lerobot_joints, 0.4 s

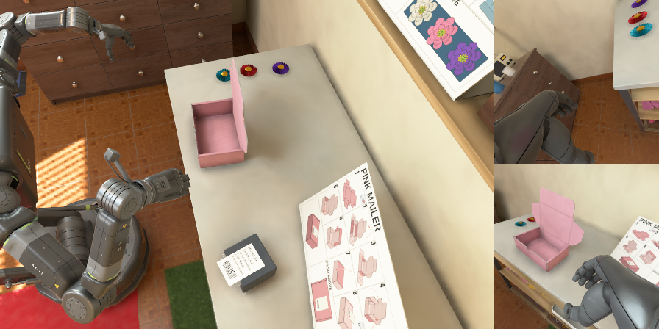R joints 61 54 -8 112 81 -98 38, 476 -269 1024, -3 40 -92, 99 12 2, 41, tips 15 19 124, 21 75 125, 4 75 125, -13 75 122, -27 77 109. L joints 31 83 -8 122 58 -87 61, 442 454 905, 1 0 -100, -86 -51 -1, 80, tips 15 1 124, 21 -95 125, 4 -95 125, -13 -95 122, -28 -96 107. Torso joints 186. Base. Camera 514 -781 1878, 19 49 -85, 94 -35 1
{"right_j1.pos": 60.8, "right_j2.pos": 54.1, "right_j3.pos": -8.2, "right_j4.pos": 111.9, "right_j5.pos": 80.7, "right_j6.pos": -97.9, "right_j7.pos": 38.2, "right_grip.pos": 43, "right_thumb_x.pos": 14.8, "right_thumb_y.pos": 18.9, "right_thumb_z.pos": 124.3, "right_index_x.pos": 20.6, "right_index_y.pos": 74.9, "right_index_z.pos": 125.4, "right_middle_x.pos": 3.9, "right_middle_y.pos": 74.7, "right_middle_z.pos": 125.3, "right_ring_x.pos": -12.7, "right_ring_y.pos": 75.3, "right_ring_z.pos": 121.8, "right_little_x.pos": -27.1, "right_little_y.pos": 77.4, "right_little_z.pos": 108.8, "left_j1.pos": 30.7, "left_j2.pos": 83.3, "left_j3.pos": -8.5, "left_j4.pos": 122.1, "left_j5.pos": 57.8, "left_j6.pos": -86.9, "left_j7.pos": 61.0, "left_grip.pos": 84, "left_thumb_x.pos": 14.9, "left_thumb_y.pos": 0.7, "left_thumb_z.pos": 124.4, "left_index_x.pos": 21.1, "left_index_y.pos": -94.6, "left_index_z.pos": 125.4, "left_middle_x.pos": 3.9, "left_middle_y.pos": -94.6, "left_middle_z.pos": 125.0, "left_ring_x.pos": -12.5, "left_ring_y.pos": -95.1, "left_ring_z.pos": 121.8, "left_little_x.pos": -27.8, "left_little_y.pos": -95.6, "left_little_z.pos": 106.8, "t1.pos": 185.7, "forward.pos": 0.0, "left.pos": 0.0, "turn_left.pos": 0.0}

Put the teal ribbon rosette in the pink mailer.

{"right_j1.pos": 60.8, "right_j2.pos": 54.5, "right_j3.pos": -7.4, "right_j4.pos": 111.9, "right_j5.pos": 81.8, "right_j6.pos": -98.4, "right_j7.pos": 39.2, "right_grip.pos": 43, "right_thumb_x.pos": 14.7, "right_thumb_y.pos": 19.0, "right_thumb_z.pos": 124.3, "right_index_x.pos": 20.6, "right_index_y.pos": 75.0, "right_index_z.pos": 125.4, "right_middle_x.pos": 3.9, "right_middle_y.pos": 74.4, "right_middle_z.pos": 125.5, "right_ring_x.pos": -12.6, "right_ring_y.pos": 75.0, "right_ring_z.pos": 121.7, "right_little_x.pos": -27.1, "right_little_y.pos": 77.4, "right_little_z.pos": 108.8, "left_j1.pos": 26.5, "left_j2.pos": 87.1, "left_j3.pos": -5.7, "left_j4.pos": 122.2, "left_j5.pos": 60.1, "left_j6.pos": -84.4, "left_j7.pos": 62.9, "left_grip.pos": 83, "left_thumb_x.pos": 14.9, "left_thumb_y.pos": 0.6, "left_thumb_z.pos": 124.4, "left_index_x.pos": 21.1, "left_index_y.pos": -94.1, "left_index_z.pos": 125.3, "left_middle_x.pos": 3.9, "left_middle_y.pos": -94.8, "left_middle_z.pos": 125.0, "left_ring_x.pos": -12.5, "left_ring_y.pos": -95.3, "left_ring_z.pos": 121.7, "left_little_x.pos": -27.8, "left_little_y.pos": -96.3, "left_little_z.pos": 106.3, "t1.pos": 183.7, "forward.pos": 0.1, "left.pos": 0.1, "turn_left.pos": 0.0}
